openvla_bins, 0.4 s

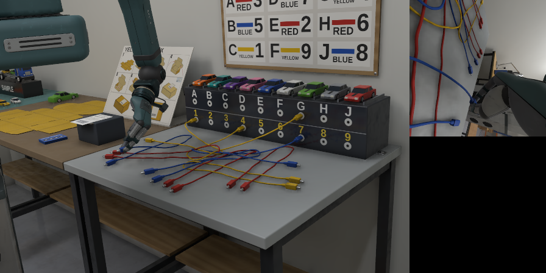R -215 26 1206, -55 84 1, 36 24 -90, 0, tips 15 38 124, 16 60 126, 7 45 62. Base. Camera 407, -7 -96 -28

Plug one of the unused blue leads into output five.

145 124 132 159 101 149 0 128 128 128 128 128 128 128 128 128 128 128 128
